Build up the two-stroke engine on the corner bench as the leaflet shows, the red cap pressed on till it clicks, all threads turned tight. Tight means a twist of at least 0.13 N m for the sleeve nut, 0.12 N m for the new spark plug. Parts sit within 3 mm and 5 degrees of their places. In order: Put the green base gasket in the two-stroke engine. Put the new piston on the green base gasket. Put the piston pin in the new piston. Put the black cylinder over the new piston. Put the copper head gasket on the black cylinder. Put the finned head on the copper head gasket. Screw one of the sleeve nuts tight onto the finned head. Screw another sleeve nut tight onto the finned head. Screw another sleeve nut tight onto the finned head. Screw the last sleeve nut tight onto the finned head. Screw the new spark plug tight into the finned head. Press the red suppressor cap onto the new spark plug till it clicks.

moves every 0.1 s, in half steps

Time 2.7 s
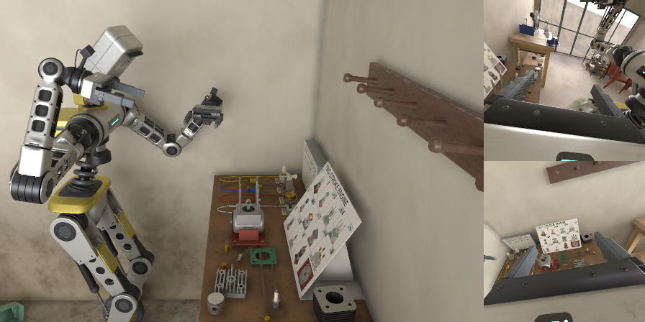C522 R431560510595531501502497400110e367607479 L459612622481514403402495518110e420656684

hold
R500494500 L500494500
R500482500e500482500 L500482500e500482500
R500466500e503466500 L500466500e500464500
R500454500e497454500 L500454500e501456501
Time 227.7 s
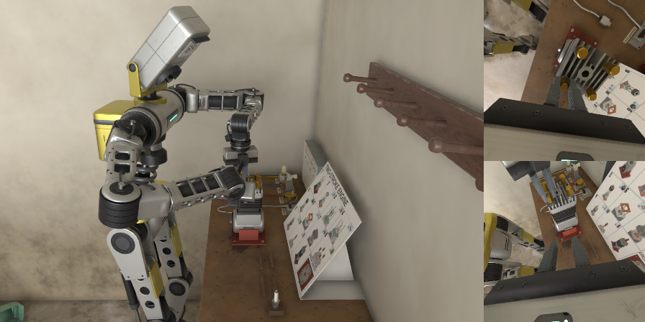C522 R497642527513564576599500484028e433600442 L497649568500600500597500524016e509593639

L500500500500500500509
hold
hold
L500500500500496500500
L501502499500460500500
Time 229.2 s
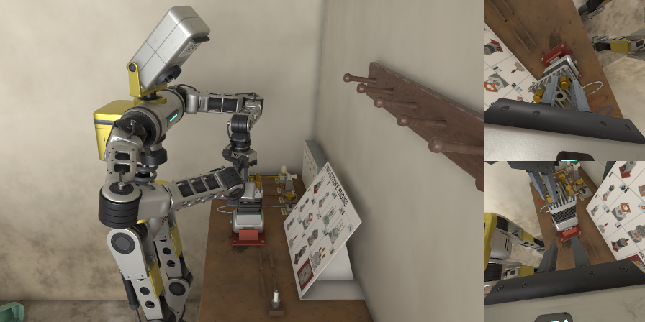C522 R497642527513564576599500484028e433600442 L497650568500600500422500562025e508598640

L500500500500382500500e500502500
L500500500500382500500
L500500500500382500500
L500500500500382500500
L500500500500382500500
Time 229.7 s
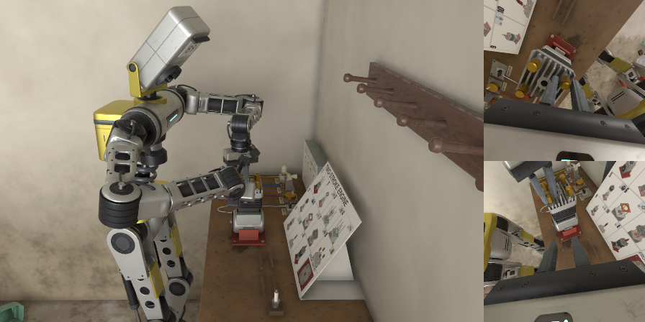C522 R497642527513564576599500484028e433600442 L497650568500600500410500456025e508600640

L500500500500382500500
L500500500500384500500
L500500500500410500500
L500500500500442500500
L500500500500470500500
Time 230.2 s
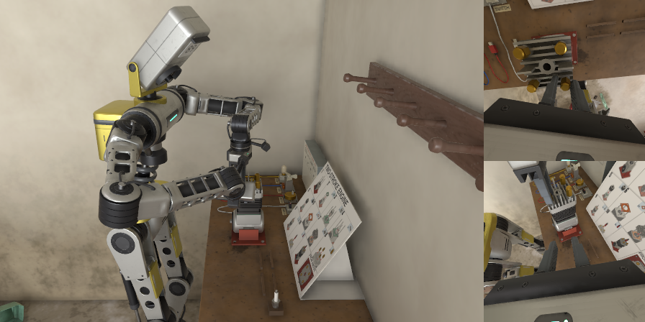C522 R497642527513564576599500484028e433600442 L497649568500600500471500404025e508602640

L500500500500490500475
hold
hold
hold
L501500501501504499500
L501500501501538499500
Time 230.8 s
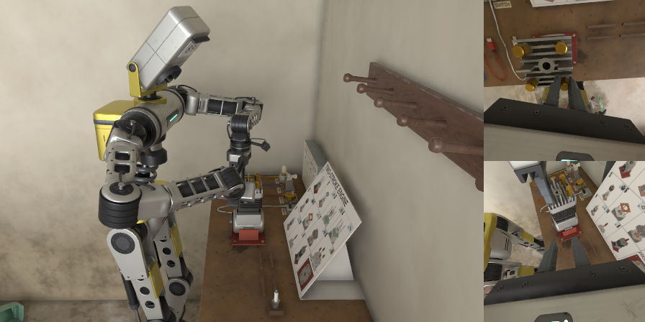C522 R497642527513564576599500484028e433600442 L497649568500600499471500404016e508602639

L500500503500582500500
L500500503500604500500
L500500503501610499500
L500500503501612499500
L500500503500612500500
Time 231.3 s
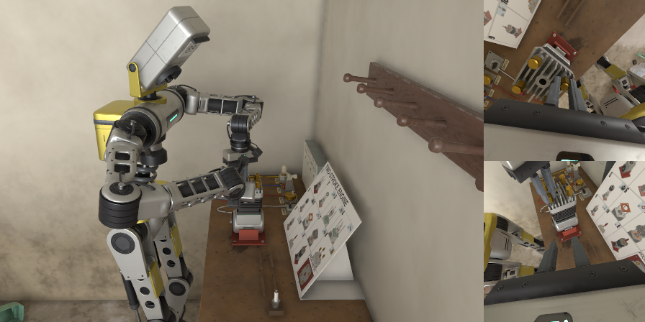C522 R497642527513564576599500484028e433600442 L497649568500600499406500465016e508600639

L501500504500612500500
L501500504500612500500
L503500503500612500500e501484501
L503500503500612500500
L503500503500610500500
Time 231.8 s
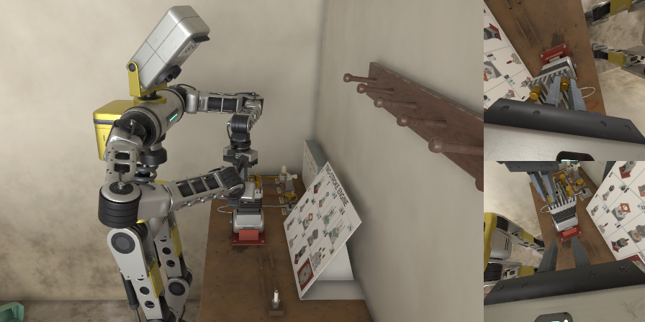C522 R497642527513564576599500484028e433600442 L497650568499600500423500564016e508597639

L503500503500610500500
L503500503500612500500
L503500503500612500500
L503500503500612500500
L503500503500612500500
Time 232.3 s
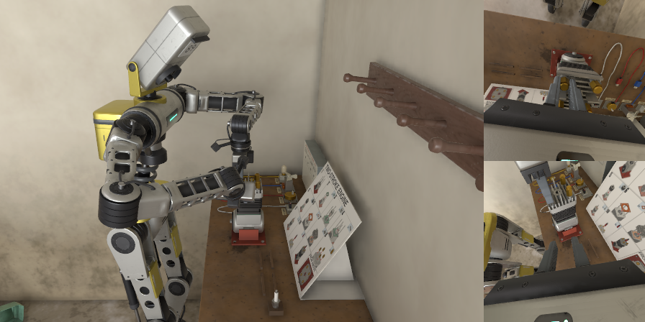C522 R497642527513564576599500484028e433600442 L497650568499600500517500598016e509596639

L504500501500612500500
L504500501500610500500
L504500501499610499500
L503500500500608500500
L503500500500574500500
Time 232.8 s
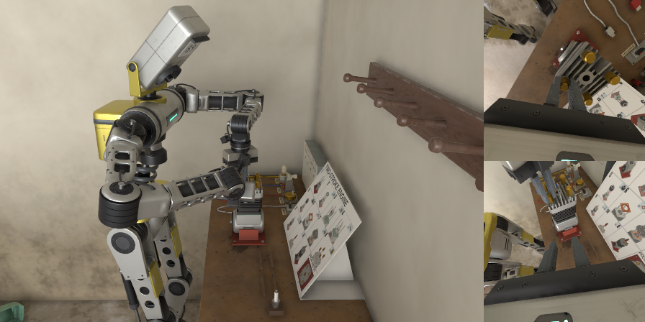C522 R497642527513564576599500484028e433600442 L497650568500600501594500535016e509594639

L503500500500530500500
hold
hold
L503500500500500500510
L503500500500500500509
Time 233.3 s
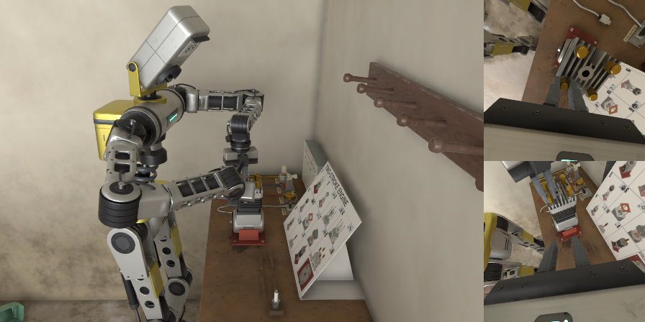C522 R497642527513564576599500484028e433600442 L497650568500600501598500522027e509594639

hold
hold
L500500500500482500500
L500500500500436500500
L500500500500398500500
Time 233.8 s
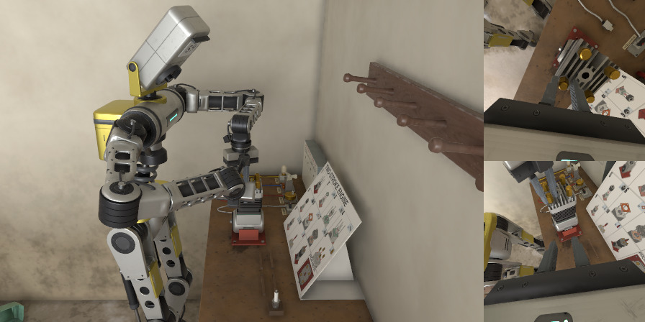C522 R497642527513564576599500484028e433600442 L497650568500600501590500543025e509594639

L499502501500384500500e500500503
L499502501500382500500
L500500500500382500500
L500498500500382500500
L500500500500382500500
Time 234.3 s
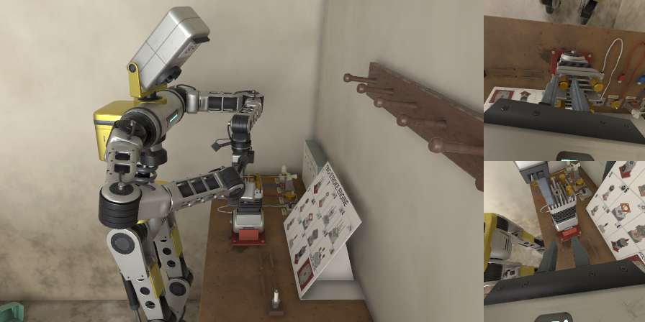C522 R497642527513564576599500484028e433600442 L497650568499600500502500600025e509596640

L499500499500382500500
L499500499500382500500
L500500500500382500500
L500500500500382500500
L500500500500382500500
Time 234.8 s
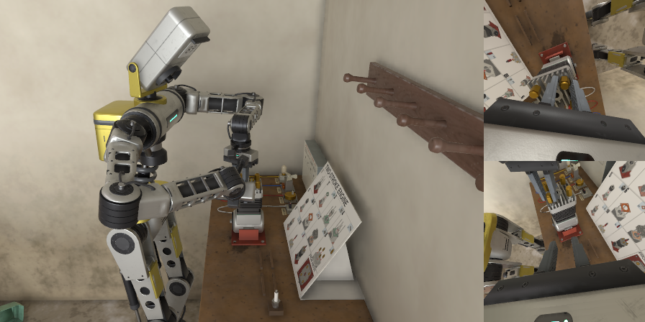C522 R497642527513564576599500484028e433600442 L497650568499600500411500545025e508598640

L500500500500382500500
L500500500500382500500
L500500500500382500500
L500500500500382500500
L500500500500382500500
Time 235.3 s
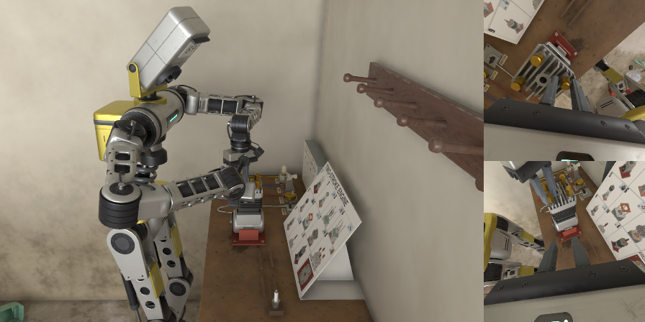C522 R497642527513564576599500484028e433600442 L497650568500600499421500439025e508601640

L500500500500394500500
L500500500500424500500
L500500500500456500500
L500500500500482500500
L500500500500496500475
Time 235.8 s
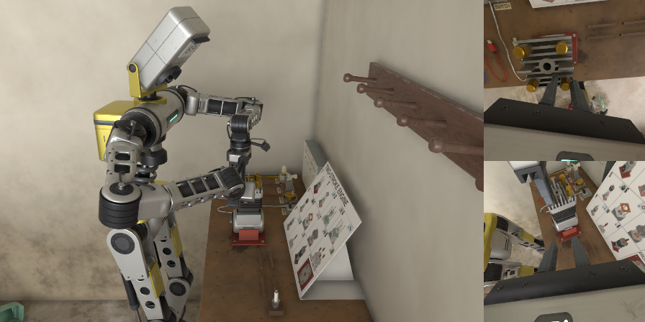C522 R497642527513564576599500484028e433600442 L497650568500600499471499404025e508603640

hold
hold
hold
L501500501503518500500
L501500501503560500500
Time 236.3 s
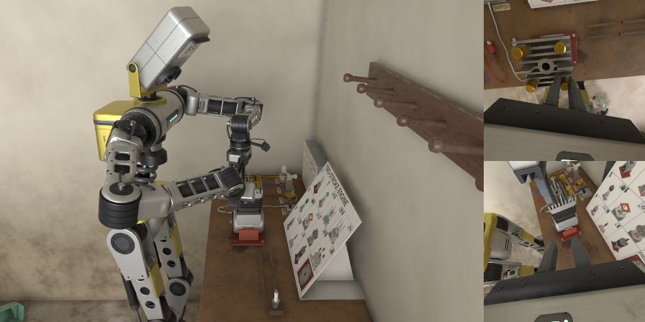C522 R497642527513564576599500484028e433600442 L497650568500600499466500406016e508603639

L501502501500596500500
L500502503500608500500e501484504
L500502503501610499500
L500502503500612500500
L503502503500612500500
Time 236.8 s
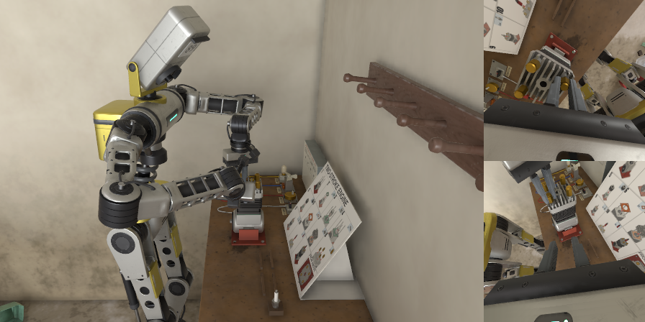C522 R497642527513564576599500484028e433600442 L497650568500600499403500476016e508599639

L503502503500610500500
L503502503500610500500
L503502503500610500500
L503502503500610500500
L503502503500610500500
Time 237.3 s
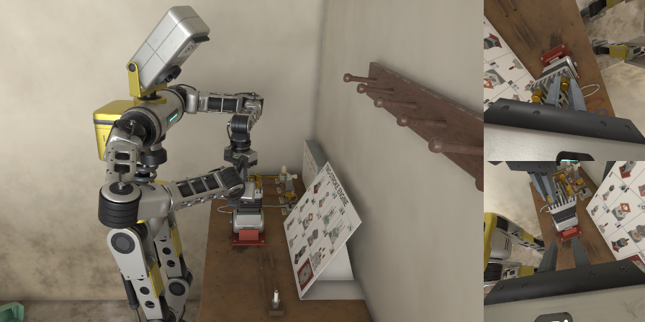C522 R497642527513564576599500484028e433600442 L497650568499600500431500572016e508597639

L503502503500612500500
L503502503500612500500
L503502503500610500500
L503502503500610500500
L503502503500610500500
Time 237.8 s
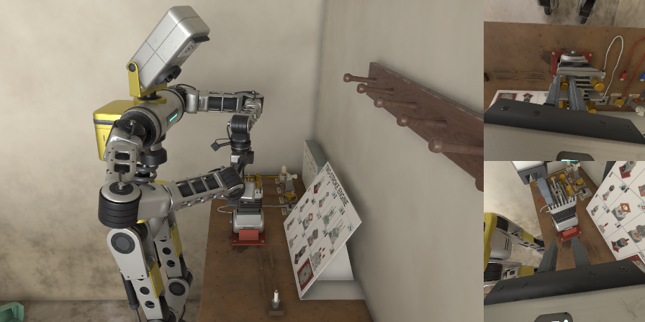C522 R497642527513564576599500484028e433600442 L497650568499600500528500596016e509596639

L504502501500610500500
L504502501500610500500
L504502501500612500500
L503502500500594500500
L503502500500550500500
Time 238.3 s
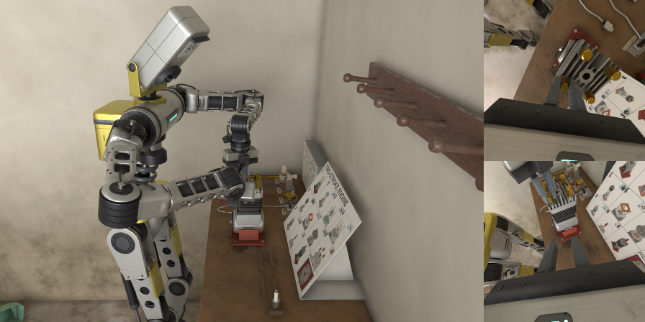C522 R497642527513564576599500484028e433600442 L497650568500600501596500528016e509594639

hold
hold
L501502501500500500510
L503502500500500500509
L500500500500496500500
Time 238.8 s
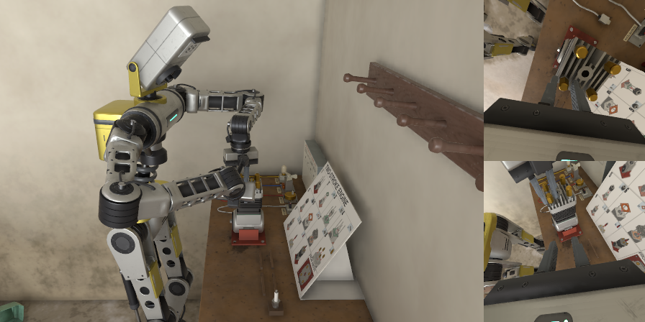C522 R497642527513564576599500484028e433600442 L497650568500600501598500522026e509594639

L500500500500460500500e500494497
L500500500500412500500
L500500500500388500500
L500500500500384500500
L500500500500382500500
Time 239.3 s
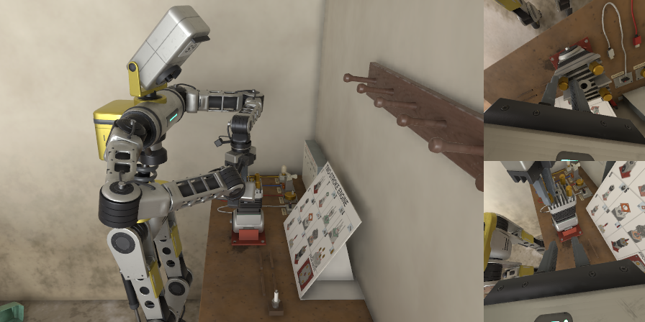C522 R497642527513564576599500484028e433600442 L497650568500600501555500584025e509595639

L500500500500382500500
L500500500500382500500
L500500500500382500500
L500500500500382500500
L500500500500382500500
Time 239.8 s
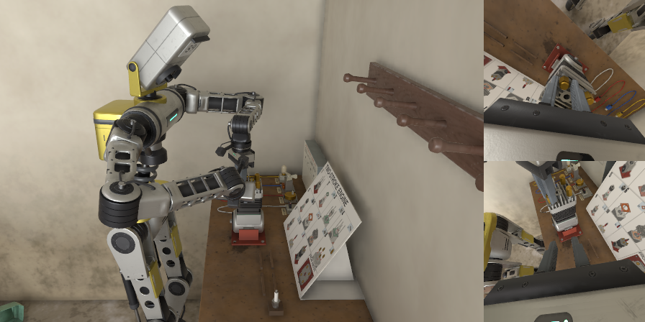C522 R497642527513564576599500484028e433600442 L497650568499600500448500586025e508597640

L500500500500382500500
L500500500500382500500
L500500500501382499500e501500501
L500500500501382499500
L499500499500382500500
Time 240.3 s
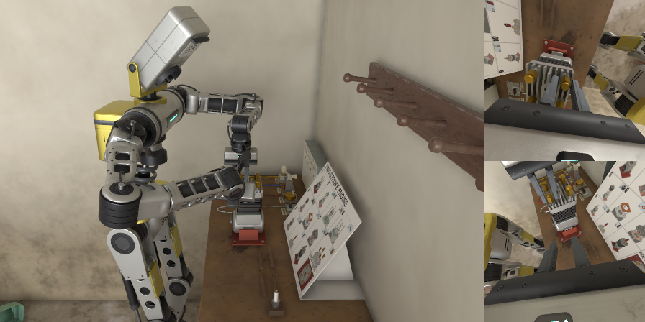C522 R497642527513564576599500484028e433600442 L497650568500600500400500491025e508599640

L499500499500382500500
L500500500500382500500
L500500500500384500500
L500500500500408500500
L500500500500442500500
